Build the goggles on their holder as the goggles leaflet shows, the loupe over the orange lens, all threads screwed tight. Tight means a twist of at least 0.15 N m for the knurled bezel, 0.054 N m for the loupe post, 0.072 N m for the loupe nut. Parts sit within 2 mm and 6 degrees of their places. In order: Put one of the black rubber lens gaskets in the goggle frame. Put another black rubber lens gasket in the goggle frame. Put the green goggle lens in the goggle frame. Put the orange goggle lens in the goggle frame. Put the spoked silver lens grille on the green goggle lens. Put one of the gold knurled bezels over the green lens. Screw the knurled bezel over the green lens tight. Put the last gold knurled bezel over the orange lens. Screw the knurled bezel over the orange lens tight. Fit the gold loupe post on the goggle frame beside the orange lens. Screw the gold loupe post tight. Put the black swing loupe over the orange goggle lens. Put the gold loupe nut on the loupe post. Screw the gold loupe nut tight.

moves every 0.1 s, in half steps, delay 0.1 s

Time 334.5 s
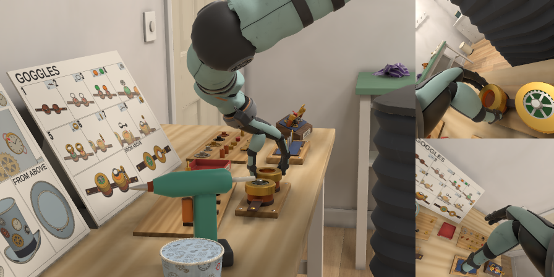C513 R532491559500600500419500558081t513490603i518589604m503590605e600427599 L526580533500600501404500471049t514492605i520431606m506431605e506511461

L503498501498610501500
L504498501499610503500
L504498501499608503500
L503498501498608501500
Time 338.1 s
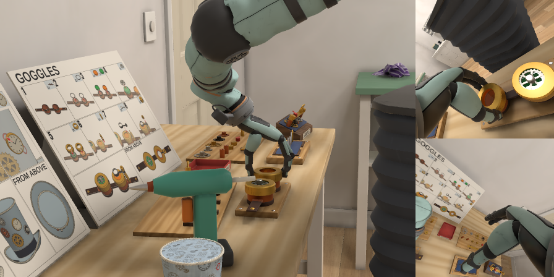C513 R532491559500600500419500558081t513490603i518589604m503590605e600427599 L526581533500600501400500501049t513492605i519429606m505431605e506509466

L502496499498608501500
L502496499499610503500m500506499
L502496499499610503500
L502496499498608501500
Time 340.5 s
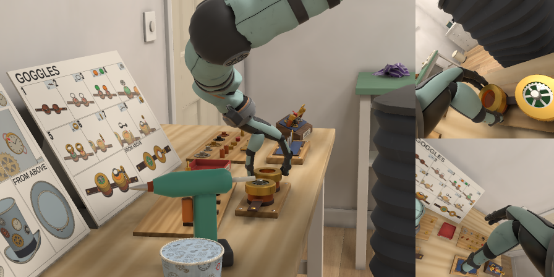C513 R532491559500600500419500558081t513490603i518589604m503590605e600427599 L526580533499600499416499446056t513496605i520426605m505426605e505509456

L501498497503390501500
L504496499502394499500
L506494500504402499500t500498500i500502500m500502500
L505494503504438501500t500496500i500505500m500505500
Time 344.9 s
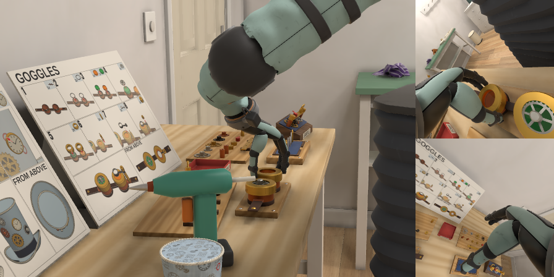C513 R532491559500600500419500558081t513490603i518589604m503590605e600427599 L526580533500600500422500437057t513496605i520426605m505426605e511519450

Lt500496500i500506500m500505500
Lt500496500m500505500
Lt500496500i500504500m500504500
Lt500497500i500502500m500501500
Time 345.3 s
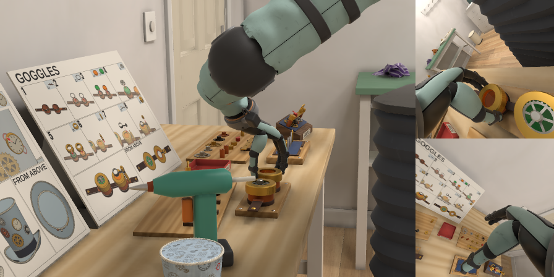C513 R532491559500600500419500558081t513490603i518589604m503590605e600427599 L526580533500600500422500437051t513494605i520430605m505430605e511519450

Lt500492500i500504500m500503499
Lt501486499i499506500m500505499
L503496501t501486499i499507500m500506499
L503496501500504500500t501485499i499508500m500507499
L502498499500534500500
L502498499500566500500
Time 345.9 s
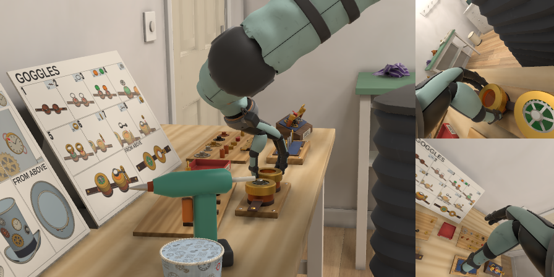C513 R532491559500600500419500558081t513490603i518589604m503590605e600427599 L526580533500600500419500441048t513492605i520430606m505431605e511519450

L503498501498578501500
L503498501498574501500
L502498499500546500500
hold
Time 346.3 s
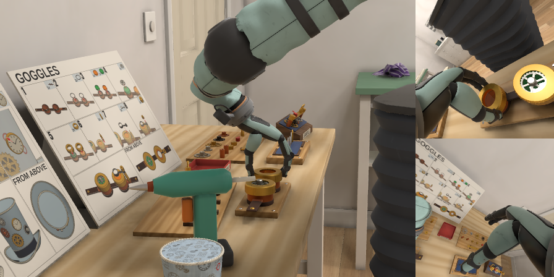C513 R532491559500600500419500558081t513490603i518589604m503590605e599427599 L526580533501600500400501490048t514492605i520430606m505431605e510517463

hold
L501498497501536502500
L502498499501570502500
L503498501498580501500
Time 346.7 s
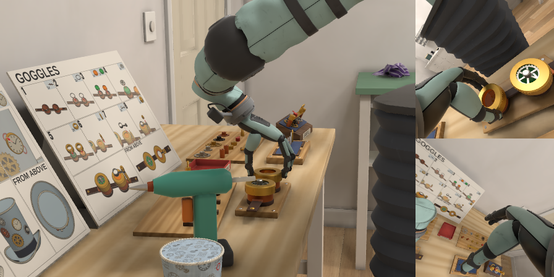C513 R532491559500600500419500558081t513490603i518589604m503590605e600427599 L526580533500600501402500519048t513492605i520430606m505431605e510515471

L503498501498576501500t499486498
L502498499498546501500
hold
L501498497501502502500
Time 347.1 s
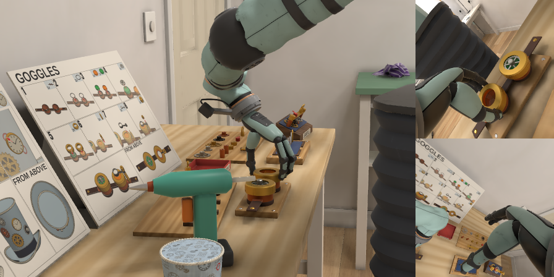C513 R532491559500600500419500558081t513490603i518589604m503590605e599427599 L527580533501600500415501552048t514491605i520430606m505431605e512514479

hold
Lt497486499i500509499
L500498500500506500500
L500498500500536500500
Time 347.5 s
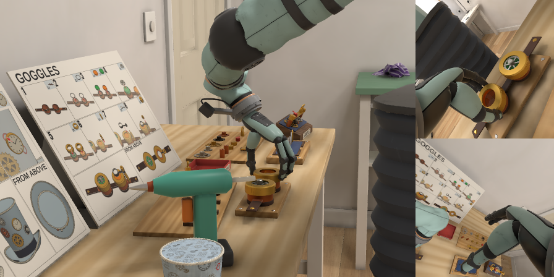C513 R532491559500600500419500558081t513490603i518589604m503590605e600427599 L526580533500600500415500553048t514492605i520430606m505431605e512514480

L502498499501566502500
L502498499501578502500
L500498500500576500500
L500496500500548500500
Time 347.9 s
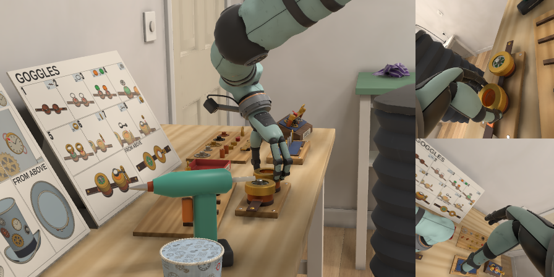C513 R532491559500600500419500558081t513490603i518589604m503590605e600427599 L527580533500600500454500589048t514491605i520430605m505431605e514512487

Lt496487498
hold
Lt494487498
L500498500501510502500
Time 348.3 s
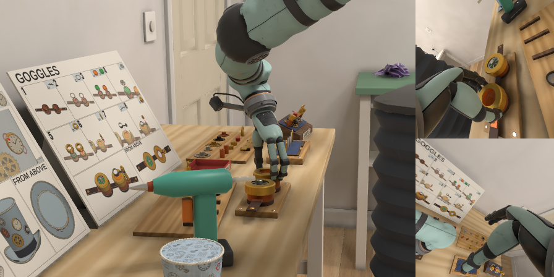C513 R532491559500600500419500558081t513490603i518589604m503590605e600427599 L527580533500600500460500592048t515491605i520430605m504431605e514512488

L500498500501548502500
L500496500500578500500
L500496500498558501500
L503498501500524500500t492487498
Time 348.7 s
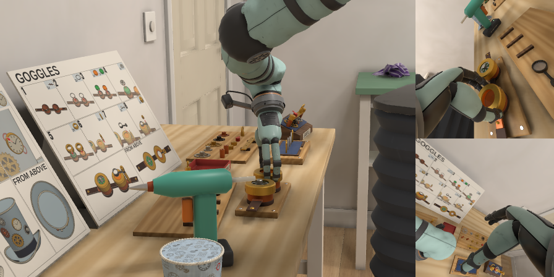C513 R532491559500600500419500558081t513490603i518589604m503590605e600427599 L527580533501600500495500600048t514491605i520430605m504431605e515512490

hold
hold
L500496500t497491499i500507499m501505499
L500496500501496502500t499497500i500502500m501502500
L500496500501458502500t501500500i500499500m500499500
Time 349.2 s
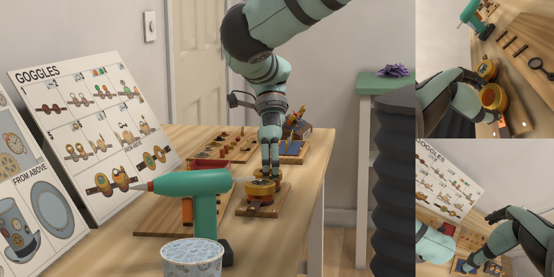C513 R532491559500600500419500558081t513490603i518589604m503590605e600427599 L527580533500600500500500600048t512491604i520429605m504431605e516512490

L500496500500416500500t500501500i500499500m500499500e493504485
L500496500500398500500t501502500i500498500m500498500
L501498497502394499500t501502500i500498500m500498500
L501498497502392499500t501503500i500497500m500497500
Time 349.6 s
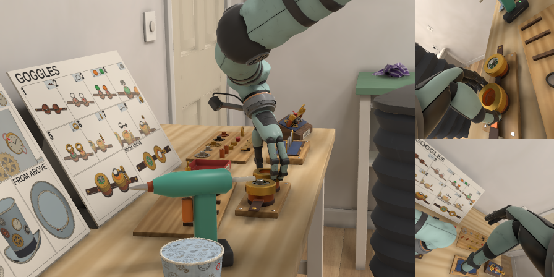C513 R532491559500600500419500558081t513490603i518589604m503590605e600427599 L526580533499600500441500581053t512493604i520427605m505428605e513513484

L503496497502392499500i500499500
L501496497502392499500
L501498497502392499500
L502498499502390499500m501500500
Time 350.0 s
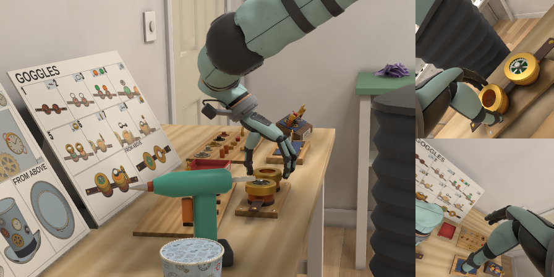C513 R532491559500600500419500558081t513490603i518589604m503590605e600427599 L526580533499600500402499521057t512495604i520425605m505426605e510515472

L502496499501398497500
L502496499501438497500
L502496499502478499500
hold
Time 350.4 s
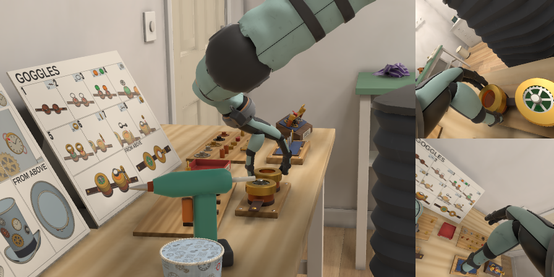C513 R532491559500600500419500558081t513490603i518589604m503590605e600427599 L526580533500600499411500455057t512496604i520426605m505426605e510519455

Lt500497500i500503500m500503500
Lt500495500i500506500m500505500
Lt500495500m500505500
Lt500498500i500501500m500501500
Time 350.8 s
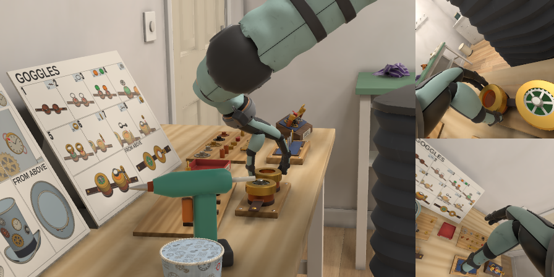C513 R532491559500600500419500558081t513490603i518589604m503590605e600427599 L526580533500600500412500453053t513494604i520428605m505428605e511519455

Lt501492500i500503500m500502499
Lt501485499i499506500m500505499
L502498499500506500500t501482498i499509499m500508498
L502498499500530500500
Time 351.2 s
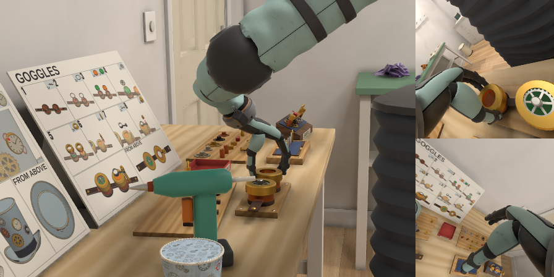C513 R532491559500600500419500558081t513490603i518589604m503590605e600427599 L526580533500600500411500454049t513491604i520430605m505430605e511519455

L504498501500558500500t501482497i500511499m500510498
L504498501500570500500m500509499
L502498499500568500500t495482497
L503498501501542502500t491484498i499509499m501507499
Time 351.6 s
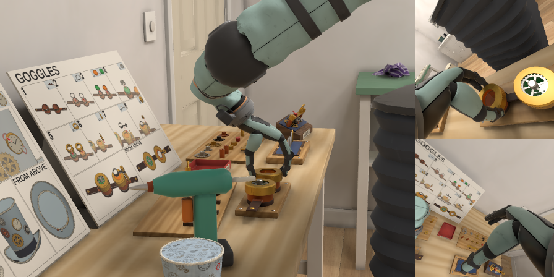C513 R532491559500600500419500558081t513490603i518589604m503590605e600427599 L526580533500600500401500488047t519491604i520431605m505431605e510517463

L503498501499516503500t488486498i500507499m501506499
Lt486488499i500506500m501505500
L501498502500502500500t487489499
Lt488489499i501506500m502505499
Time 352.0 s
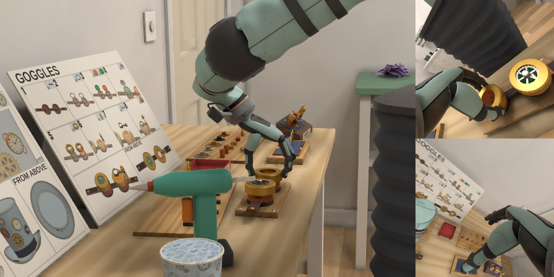C513 R532491559500600500419500558081t513490603i518589604m503590605e600427599 L526580532500600500400500506047t520491604i519430605m504431605e510516468

Lt494492499i500505500m501504499
Lt503497500i500502500m500501500
Lt506500500i499500500m499500500
Lt505501500i499499500m499499500
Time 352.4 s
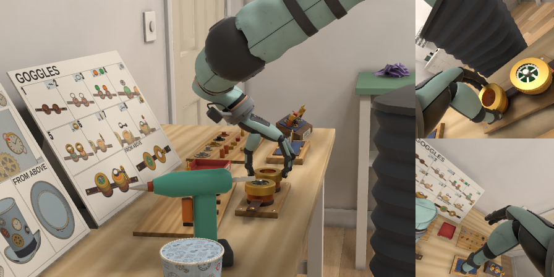C513 R532491559500600500419500558081t513490603i518589604m503590605e600427599 L526580533500600500400500506050t514492605i520429605m505430605e510516468

Lt503501500i499498500m500498500
Lt501502500i500497500m500497500
Lt500505500i500495500m500494500
Lt498504500i500497500
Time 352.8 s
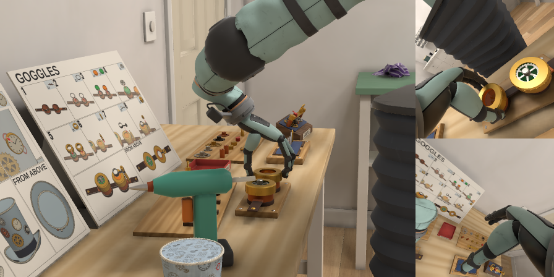C513 R532491559500600500419500558081t513490603i518589604m503590605e600427599 L526581533500600500400500507054t518494605i519426605m504428605e510516468

Lt496503500m501497500
Lt496501500
L502496499i501500500
L502488499
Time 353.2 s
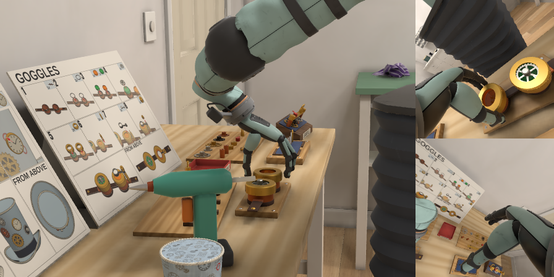C513 R532491559500600500419500558081t513490603i518589604m503590605e600427599 L526581533500600500400500507061t514498605i519424605m505424605e510516468

L502480499
L502476499
L502472499500498500500t499497500i500503500m500503500
L495468504500484500500t499492500i500509500m500508500
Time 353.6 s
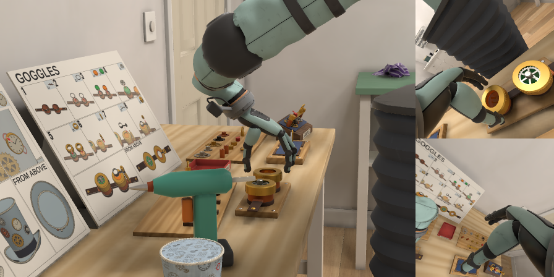C513 R532491559500600500419500558081t513490603i518589604m503590605e600427599 L526577533500600500400500507061t513498605i520424605m505424605e509515468

L485468507500470500500t500488500i500512500m500512500
L476474512500466500500t500489500i500512500m500512500
L467482517500464500500t500489500i500511500m500512500
L462490518500464500500t500490500i500505500m500505500
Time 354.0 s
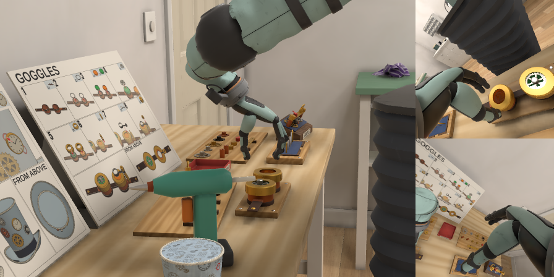C513 R532491559500600500419500558081t513490603i518589604m503590605e600427599 L523571535500600500401500488039t513488605i520436605m505435605e507512464

L462494520500464500500t500497500i500504500m500505500
L462496520500464500500t500496500
L462496518500464500500t500497499i499503499m500503499
L464496518503464501500t500498500i500501500m500501500
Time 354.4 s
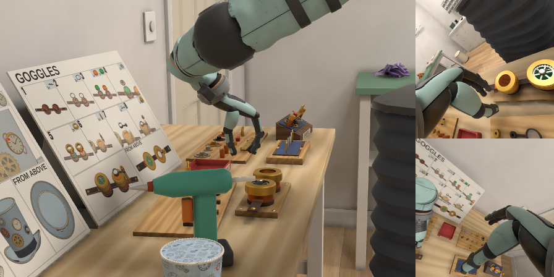C513 R532491559500600500419500558081t513490603i518589604m503590605e600427599 L513570539500600499409500458024t513480605i520443605m505443605e506511463

L466496517503464501500
L464496518501464502500
L464496520500464500500
L464496520500466500500
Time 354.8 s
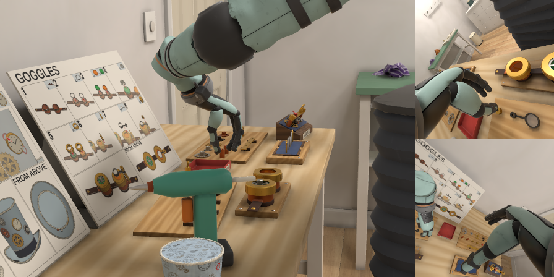C513 R532491559500600500419500558081t513490603i518589604m503590605e600427599 L505570543500600500422500437022t513478605i520444605m505444605e506511463

L464496520501466502500
L462496520501464502500
L462498520501464502500
L464502520501464502500
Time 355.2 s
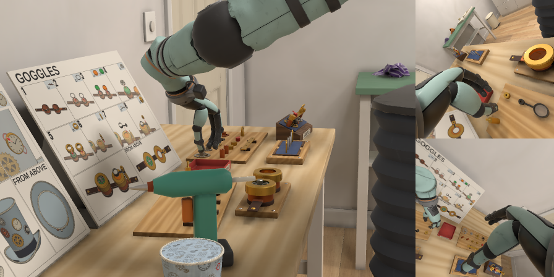C513 R532491559500600500419500558081t513490603i518589604m503590605e600427599 L496570547501600500442500418022t513478605i520444605m505444605e506511464

L468506518501464502500
L475516514501464502500
L482522510501468502500
L493514504503482501500
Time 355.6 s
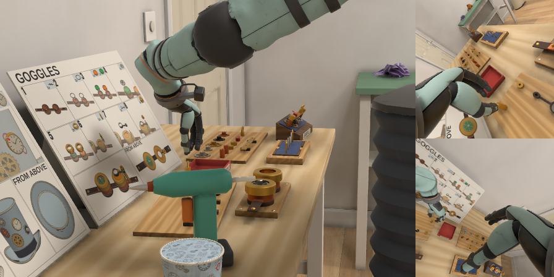C513 R532491559500600500419500558081t513490603i518589604m503590605e600427599 L488572551500600499467500406022t513478605i520444605m505444605e507511465

L500502500503494501500
hold
hold
hold
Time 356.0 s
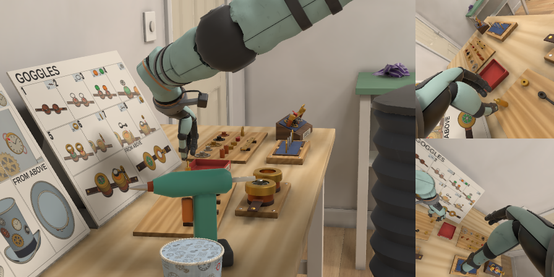C513 R532491559500600500419500558081t513490603i518589604m503590605e600427599 L487575552500600501475501403022t513478605i520444605m505444605e507512465

hold
L504512501498500501500
L504524501
L503524501
L502518499
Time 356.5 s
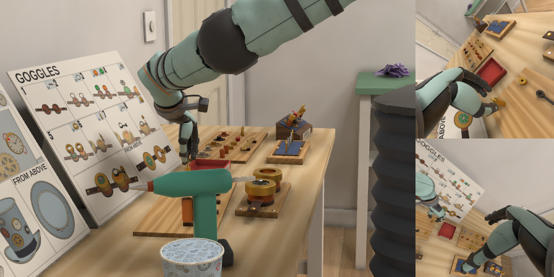C513 R532491559500600500419500558081t513490603i518589604m503590605e600427599 L487578552500600500475500403022t513478605i520444605m505444605e509514467

L504512499
L502508499
L502504499
L502502499
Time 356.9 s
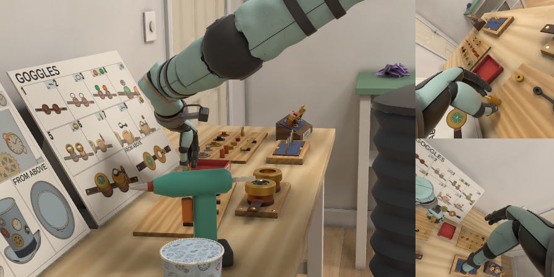C513 R532491559500600500419500558081t513490603i518589604m503590605e600427599 L487582552500600500475500403022t513478605i520444605m505444605e510516468

hold
L504498499
Lt500497500i500503500m500503500
Lt500495500i500505500m500505500
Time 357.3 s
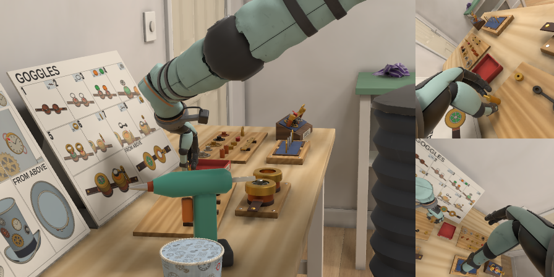C513 R532491559500600500419500558081t513490603i518589604m503590605e600427599 L487582552500600500475500403022t513478605i520444605m505444605e510516468

Lt500495500i500506500m500505500
Lt500495500i500506500m500505500
Lt500495500i500506500m500505500
Lt500495500i500506500m500506500
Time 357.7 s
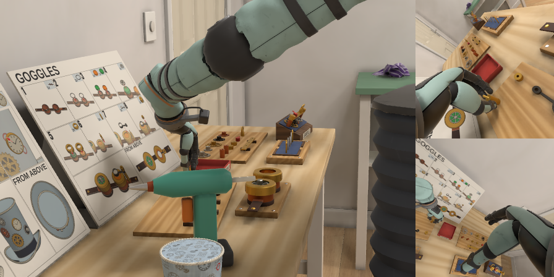C513 R532491559500600500419500558081t513490603i518589604m503590605e600427599 L487582552500600500475500403011t513473605i520450606m505449606e510516468

Li499506500m500506500
Lt500496499i499502499m500501499
L502498499t500492497i499503498m500502498
hold
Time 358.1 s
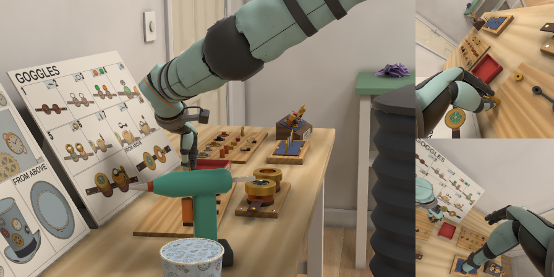C513 R532491559500600500419500558081t513490603i518589604m503590605e600427599 L487582552500600500475500403005t513472605i520454606m505453606e510516468

hold
hold
L502490499
L502484499
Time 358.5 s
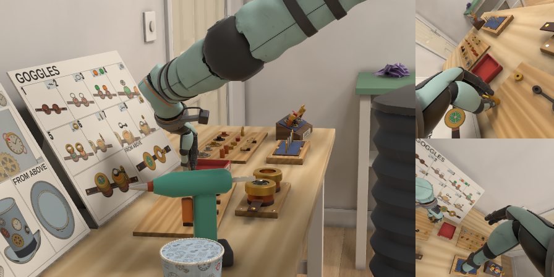C513 R532491559500600500419500558081t513490603i518589604m503590605e600427599 L487582552500600500475500403004t513470604i521453606m506452606e510516468

L502478499e491486499
L504474499e489482497
L504470501e491484497
L506466500e490486495
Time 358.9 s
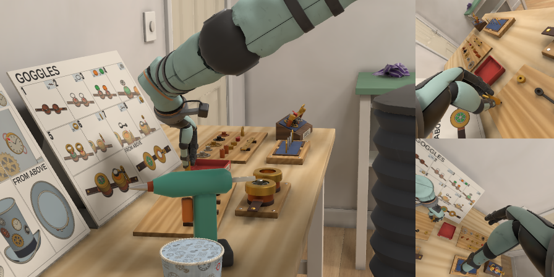C513 R532491559500600500419500558081t513490603i518589604m503590605e600427599 L487578552500600500475500403004t513470604i521453606m506452606e507512466

L525464494
L549462489500498500500
L573472485499496498500t502494498m499504498
L592480486499496498500
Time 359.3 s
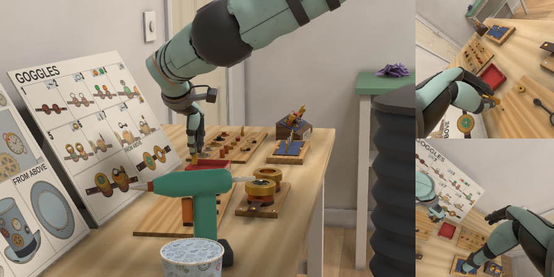C513 R532491559500600500419500558081t513490603i518589604m503590605e600427599 L494571551499600500476500403004t513470604i521453606m506452606e505509459

L598480484500494500500
L600478483500490500500
L597486476499488498500
L590500467499486498500
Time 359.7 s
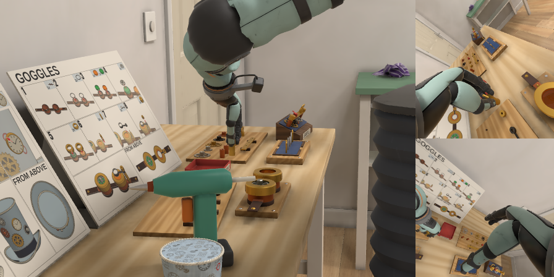C513 R532491559500600500419500558081t513490603i518589604m503590605e600427599 L516567547499600500483500402004t514470604i521453606m505453605e505510452

L570512470499488498500
L548522479499490498500t500494498i499504498m500502499
L524528490
L510526497
